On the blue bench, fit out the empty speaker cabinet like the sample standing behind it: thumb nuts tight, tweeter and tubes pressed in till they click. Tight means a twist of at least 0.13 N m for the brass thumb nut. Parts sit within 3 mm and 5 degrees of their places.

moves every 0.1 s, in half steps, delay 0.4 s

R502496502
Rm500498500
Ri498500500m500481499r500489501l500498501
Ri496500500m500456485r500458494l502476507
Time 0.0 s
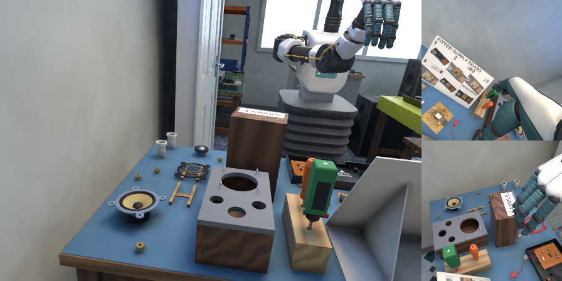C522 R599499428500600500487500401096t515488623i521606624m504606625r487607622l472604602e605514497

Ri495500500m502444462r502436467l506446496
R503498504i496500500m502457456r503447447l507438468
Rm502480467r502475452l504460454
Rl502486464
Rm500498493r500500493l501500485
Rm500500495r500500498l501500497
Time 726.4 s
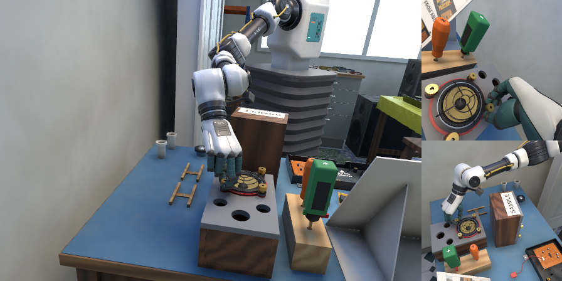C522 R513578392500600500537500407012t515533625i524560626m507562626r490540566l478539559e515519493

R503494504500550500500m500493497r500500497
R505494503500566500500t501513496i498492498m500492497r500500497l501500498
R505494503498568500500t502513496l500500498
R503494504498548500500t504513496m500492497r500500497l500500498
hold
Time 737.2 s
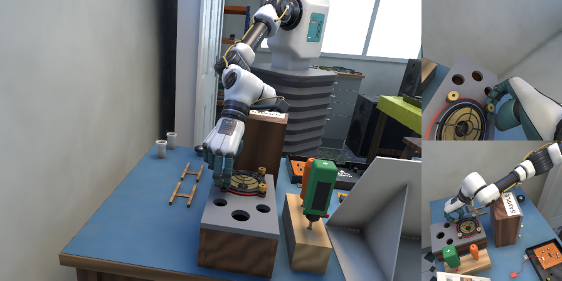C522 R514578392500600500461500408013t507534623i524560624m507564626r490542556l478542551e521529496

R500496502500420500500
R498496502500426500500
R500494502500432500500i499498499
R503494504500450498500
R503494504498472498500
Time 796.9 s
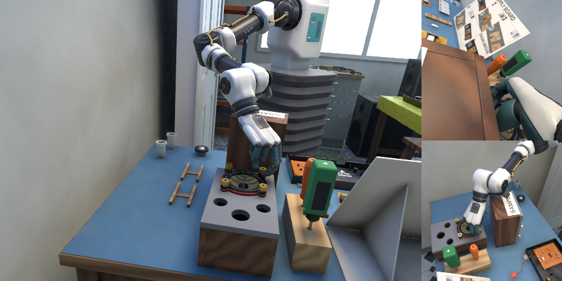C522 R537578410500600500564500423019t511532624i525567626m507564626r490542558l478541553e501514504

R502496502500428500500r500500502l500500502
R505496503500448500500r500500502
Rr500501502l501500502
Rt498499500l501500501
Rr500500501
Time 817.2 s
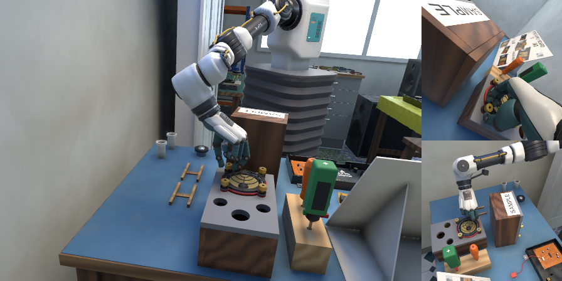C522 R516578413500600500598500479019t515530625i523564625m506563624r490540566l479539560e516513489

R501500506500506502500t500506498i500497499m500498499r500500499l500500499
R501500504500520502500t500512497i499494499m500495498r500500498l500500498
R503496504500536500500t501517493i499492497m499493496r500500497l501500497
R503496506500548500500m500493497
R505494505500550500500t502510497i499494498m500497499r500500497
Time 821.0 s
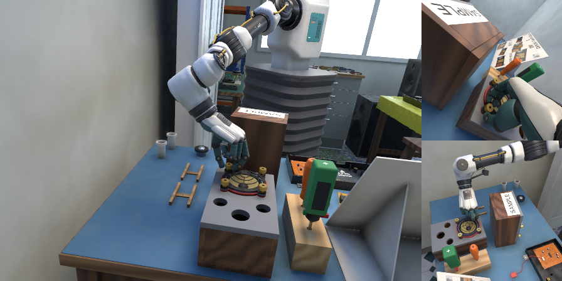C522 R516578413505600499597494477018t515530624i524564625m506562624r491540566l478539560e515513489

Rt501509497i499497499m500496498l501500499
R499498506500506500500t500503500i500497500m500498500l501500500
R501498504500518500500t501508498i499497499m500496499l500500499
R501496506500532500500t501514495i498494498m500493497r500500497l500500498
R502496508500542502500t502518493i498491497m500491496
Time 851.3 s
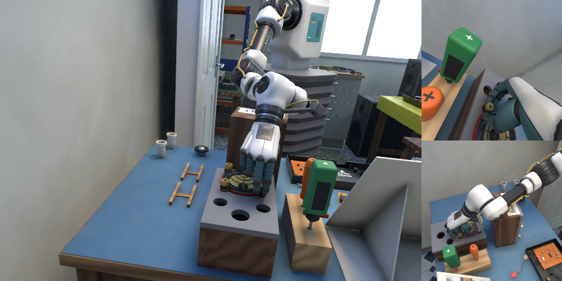C522 R534578389500600501477501403019t516530624i523564625m506564625r491540563l478539557e533533493

Rt499502501i500496500m501495500
hold
Rt499504500m500495500
R500502502500502500500m500499500
Rt500508498i499496499m500496498r500500499l500500499
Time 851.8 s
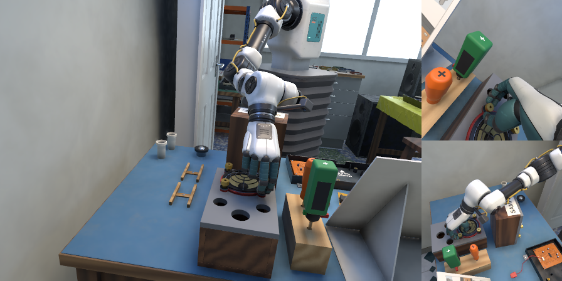C522 R534578389500600500494500400019t516530624i523564625m506564625r490540566l479539560e529532494

Rt502517494i498492497m500492496r500500497l500500497
R501498504500508500500t503526489i498487495m499487494l501500497
R503496504500528500500t503525489i498487495r500500497
R502496502500554500500r500500497l501501497
R502496502500588500500
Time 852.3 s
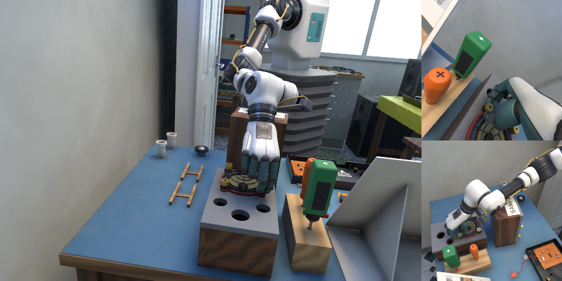C522 R534578389500600500494500400010t515534624i524560625m506559625r490540566l479539560e529532494

R502496502500608500500m500487494r500500497
R502496502500608500500t507523490i497489496r500500497l500500498
R502496502500596500500t509522491m500489494l500500498
R502496502500578502500t511519492i497490496m499490495r500501497l500500498
R502496502500546502500t513518494m499491496l500501498
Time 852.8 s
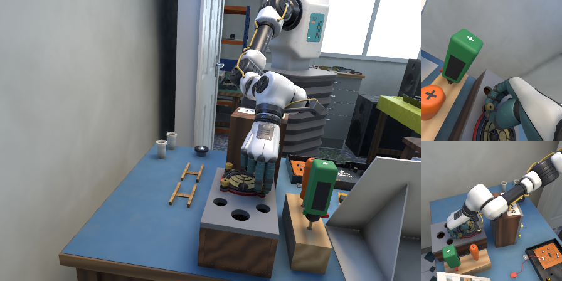C522 R535578389500600500463500407007t512537623i524558625m506559625r490540562l479540555e536534493

Rt514517494i498491497
Rt515517494r500501499
Ri498492497m499491496l500501499
Rt513514495i498493497m499493496r500501499
Rt505506499i499497499m500497499
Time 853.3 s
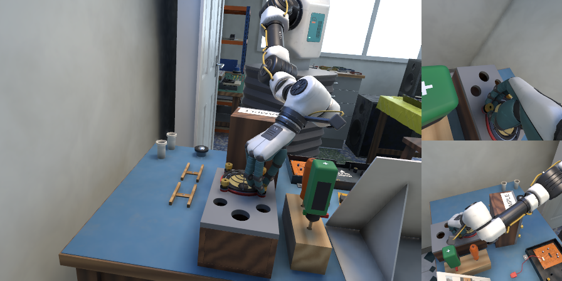C522 R535578389500600500411500454005t508538622i524558624m506557624r490540558l479540552e557527482

Rt499500500i500501500m501501500r500499500l500499501
Rt499498500i500503500m501503500r500499501
Rt500496500i500505500m500504500
R501496504500498500500
R501494504500496500500i500502500
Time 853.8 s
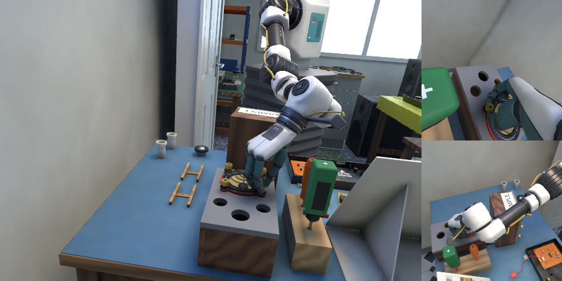C522 R535578389500600500411500454007t508536623i525558625m506558625r490542556l478542551e557527482

R499494504500472500500i500499500
R499494504500440500500t502499500i500499500m500501500r500500502l501500502
R497496507500414500500t503498500
R497496507500402498500t504498501i499501501m500501500l500500503
R499496506500398498500t504498501r500500502l500500503
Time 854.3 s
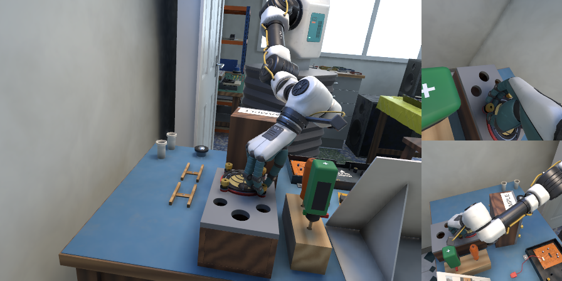C522 R535578388500600500412500453016t508532623i525563625m506562625r490540557l478541552e557527482

R501496504498396498500t504499501l500500503
R500494502498416500500r500500506l501499504
R498494502498454500500
R498496502500484500500i500501500
Rt499499500l500499501
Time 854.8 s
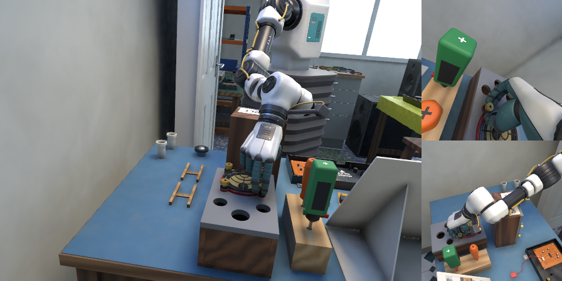C522 R534578389500600501466501406019t513530624i524564626m506563625r490540560l478541556e538534492

hold
Rt499503500i500494499m500496500
Ri500494500
Rm500496500l501500500
R501498504500502500500t499503500i500497500m500496500
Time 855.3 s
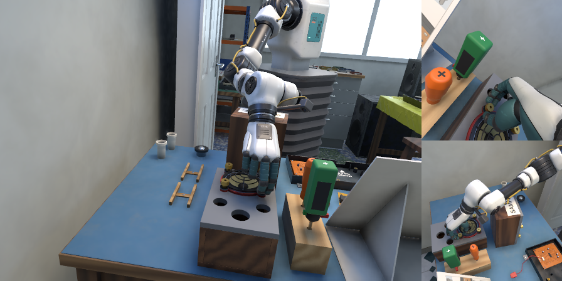C522 R534578389500600500494500400018t516531624i524564626m506563625r490540566l478539559e529532494

Rt499504499i499497499m500498499
R503498504500502500500t501515495i498491497m500493497r500500498l500501498
R503498504500506500500t500502499i499497499m500498499r499500500l500501500
R502496502500524500500t501510497i499493498m500495498r500500498l500500498
R502496502500546500500t502518493i498488496m499491496r500500497l500500498
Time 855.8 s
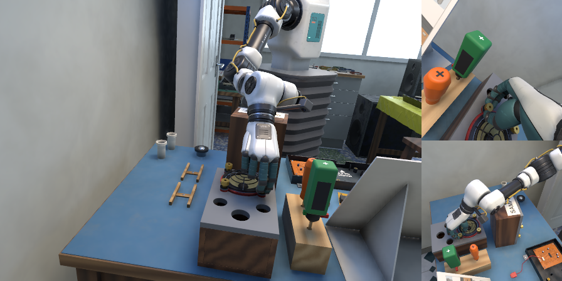C522 R534578389500600500494500400010t516534624i524560626m506559625r490540566l479539559e529532494

R503496504500580500500i498489496m500492496l501500497
R503496504500604500500t503518494i498491497r500500497
R502496502500608500500r500500497l501501498
R500496502500598502500t507519493i497490496m499488495l500501498
R501496504500584502500t510520492m498486494r500500497l500500498
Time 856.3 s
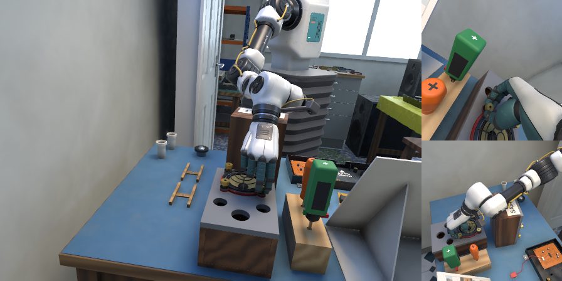C522 R534578389500600500473500404007t514535623i524558625m506558625r490540563l478539557e532533494

R501496506500554502500t513519493i497492497l500500498
Rt514517494m499491496r500501497l500501498
Rt514515495m500493497l500501498
Rt515514495m501494497
Rt515513496i497491497m501494498r499501499l500501499
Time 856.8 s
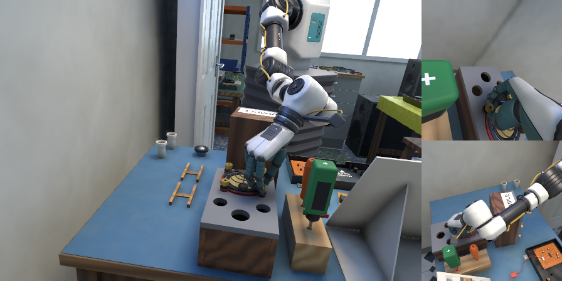C522 R535578389500600500413500451005t508537623i525557625m506557624r490540559l479540554e554530484

Rt514512497m500495498
Rt510508498i498494498m500496498
Rt502503499i500498499m500498499r501500500l500499500
Rt499500500i500501500m500501500
Rt499497500i500503500m500503500
R500496502500498500500t500496500i500504500m500504500
hold
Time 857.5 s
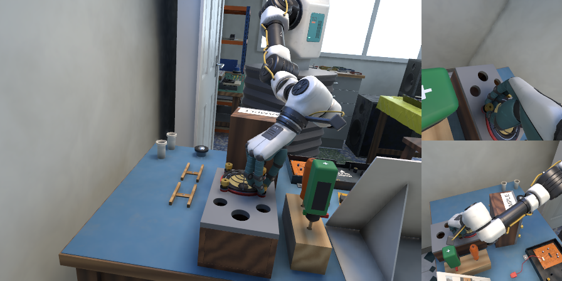C522 R535578389500600500411500455007t510536623i524558626m506557625r490542556l478542551e557527482

R499496504500490500500i500502500
R499494504498462500500
R499494506498432500500
R497496507500410500500
R497496507500400500500
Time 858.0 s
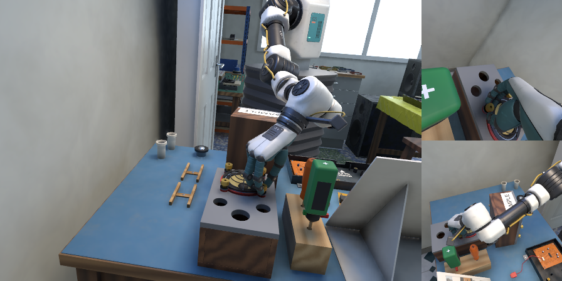C522 R535579388500600501411500454015t508532623i525562626m506562625r491542556l478541551e557527482

R499496504500398498500t503499501i500501500m500501500r499500503l500500501
R500494502500398498500t504499501r499499505l501499504
R498494502500426500500t503499501i499501500r499498506l501500506
Rr500499506l501499505
R499498504500490500500t500499500r500500504l501499504
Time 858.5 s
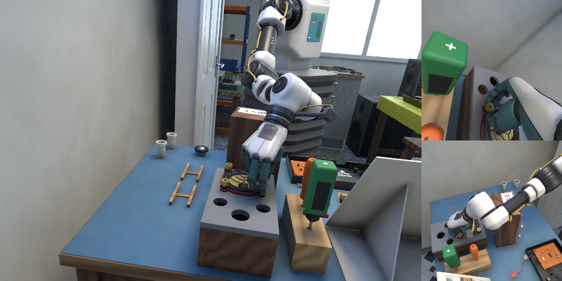C522 R534579389500600500447500415016t509531623i524563626m506562625r491542557l478541551e541535491

Rr500500503l501499503
hold
Rt500504500i500493499m500495500
R500500500
R500500500500502498500m500495500
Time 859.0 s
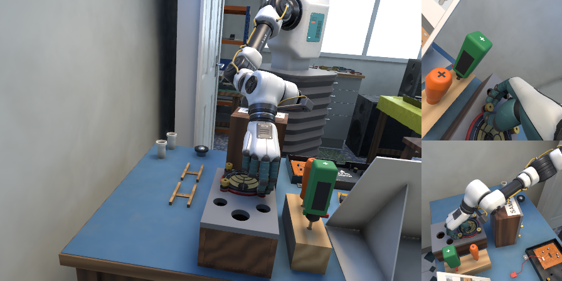C522 R534578389499600500494500400018t515531624i524564626m506563625r490540564l478540558e529532494

R500500500500504498500i500499500m500499500
R500498502t501508498i499496499m500496498r500501499l500500499
Rt502518494i498491497m500492496r500500497l500500497
R501496504500510502500t502523491i498488496m499489495
R502496502500530502500r500500497
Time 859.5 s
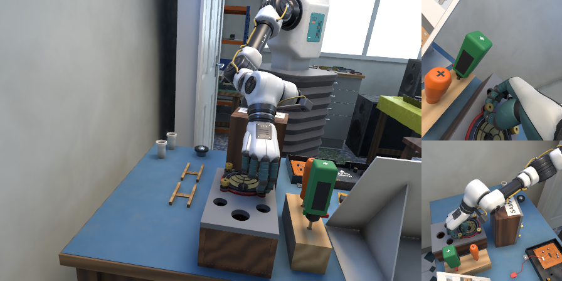C522 R534578389500600500495500400010t515534624i524559625m506559625r490540566l479539560e529532494

R502496502500558500500i498488495r500500497l501501498
R502496502500590500500t502520492m500491496l501501498
R502496502500606500500t504520492i497489496r500500497l501501498
R502496502500606502500t506518493i497492497m501492496r500500497l500500498
R500496502500596502500t509516495i498494498m500491496l500500498
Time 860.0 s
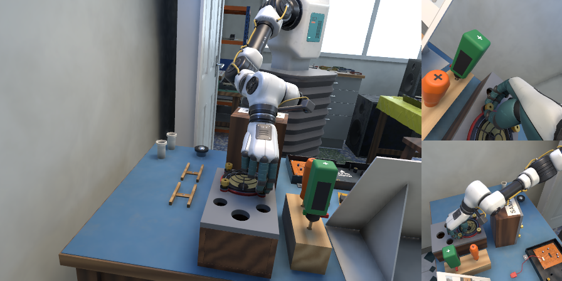C522 R534578389500600500486500401006t515536624i524558625m505557624r490540563l479539557e531533494

R499496504500574502500t512514495i498496498m500491496r500501497l500500498
R499496504500542502500t513514496l500501498
R501496504498516500500t514513496
Rt514514496i498492498r499501499l500501499
Rt514515495i498491497r499501499l500501499
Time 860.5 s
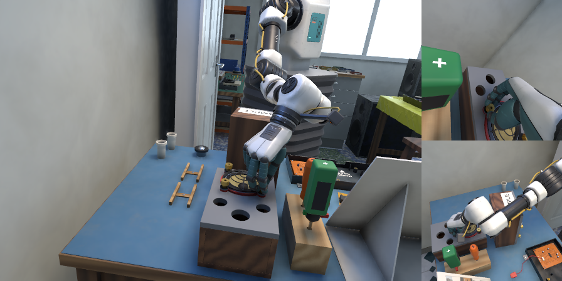C522 R535578388501600500421501439007t508536623i524555624m506560625r490540559l479540554e552531485

Rt511512496i498492497m500495498
Rt504505499i499497499m500498499r501500500
R502494502500498500500t500499500i500501500m500501500l500499501
Rt500497500i500503500m500503500
R502496502t501496500i500505500m500504500
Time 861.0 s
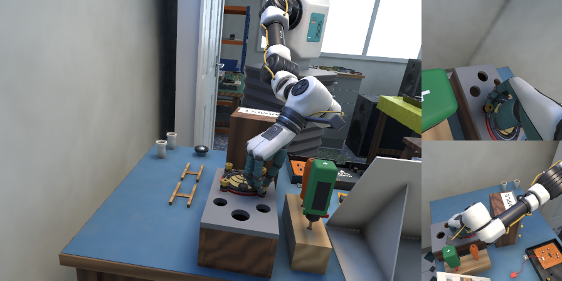C522 R534578389500600500410500455006t509536623i524558625m506556624r490542556l478542551e557527482

R502496502500498500500
R500496502500494500500t501498500i500502500m500503500
R499496504500468500500
R499494504500438498500
R497496507500412500500
R497494507498402500500t502499501i500501500r499499502l500500502
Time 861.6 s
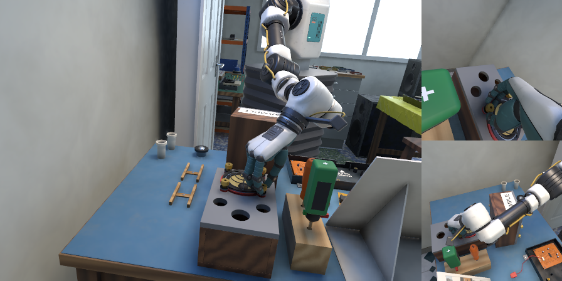C522 R535578388500600500411500454015t509532623i524563625m506561625r491541557l478541552e557527481

R499496506498396500500t504499501m500501501r499499506l500500503
R501494504500394498500t505499501l500499503
R500494502500420498500r500500505l501499504
R498494502500456498500r500500503l501499503
Rt499499500
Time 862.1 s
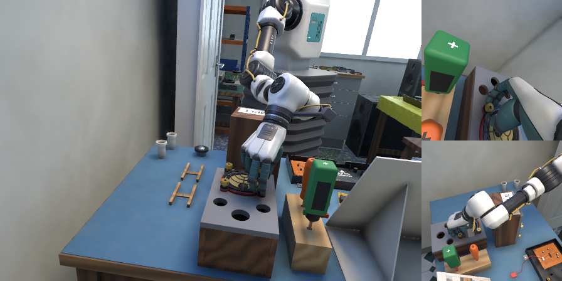C522 R534579389499600500451500413017t510531624i524563625m506562625r491541558l478541553e542534490

R500498502500498500500t498499500
Rt499499500r500500501l501499501
hold
Rt500504500i499495500m500495500r500500502l501500502
R499500504
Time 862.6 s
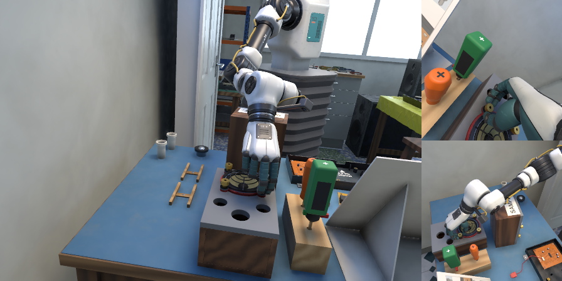C522 R534578389500600500495500400018t516531624i524564625m506563625r490540564l478540558e529532494

R499500504500502500500i500495500m500495500l500500501
Ri500499500m500499500
Rt501511497i499493498m500494497r500501498l500500499
R503500504500502500500t500503500i499497500m501499500r500501500
R503500504500508500500t501510497i499493498m500494498r500500499
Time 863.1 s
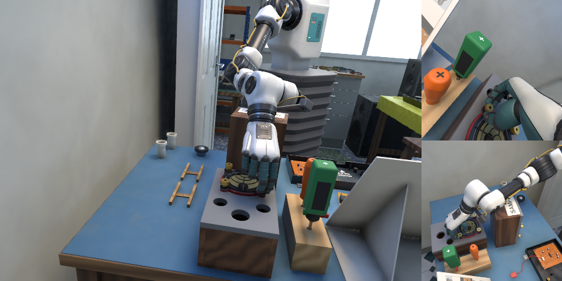C522 R534578389500600500494500400012t515533624i524560626m506560626r490540566l479539560e529532494

R503498504500526500500t502520492i498489496m500491496r500500497l501500497
R503496504500550500500t503523490i498487495m499489494
R504496501500584500500t503518493i498490496m499492496
R504496501500606500500t503517494m499491496r500500497l501500498
R504496501500608500500t504515495i497491497m500492497l500500498
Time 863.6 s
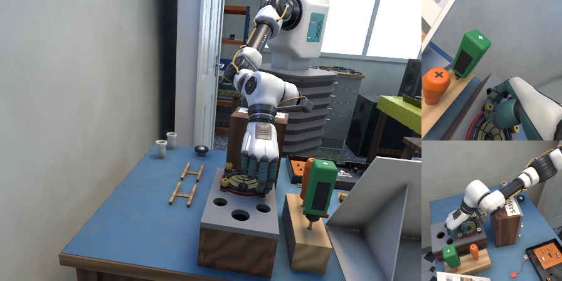C522 R534578389500600500491500400006t515536624i524558626m506556625r490540565l479539559e529532494

R502496502500598502500t506513496i498493498m500492497r500500497l500500498
R500496502500580502500t508510497i498495498m500493497r500500497l500500498
R501496504500548502500t509508498i498497499m500494497l500501498
Rt509506499i499499500m500494498r499501498l500501498
R499496504500504500500t508505499m500494498
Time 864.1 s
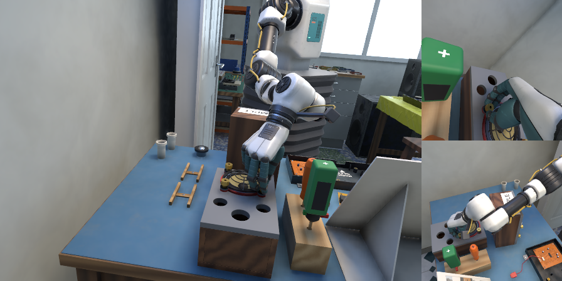C522 R535578389501600500427500431006t510536624i524557625m506558626r490540561l479539555e546534489

Rr499502500l500501500
Rt506505499i499499499
Rt505505499m500495498r500501501l500500501
Rt502502499i499499499m500498499r500499500
Rt499500500i500499500m500501500l500499500
